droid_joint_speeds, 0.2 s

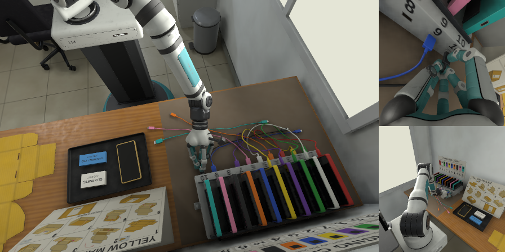R joints -42 64 87 -101 43 -121, 678 341 842, 80 -17 -58, -25 -97 -6, 0, tips 0 -10 151, 30 -10 144, 4 -2 146, 1 9 150, -6 1 150. Torso joints 734. Base. Camera 822 288 1599, -38 6 -92, 19 98 -2

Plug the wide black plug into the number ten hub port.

[0.00, 0.00, 0.00, 0.00, 0.00, 0.00, 0.92, 0.000, 0.008, -0.009, -0.019, 0.009, -0.008, -0.007, -0.012, -0.010, 0.008, -0.015, -0.012, 0.011, 0.003, -0.010, 0.000, 0.000, 0.000, 0.00]
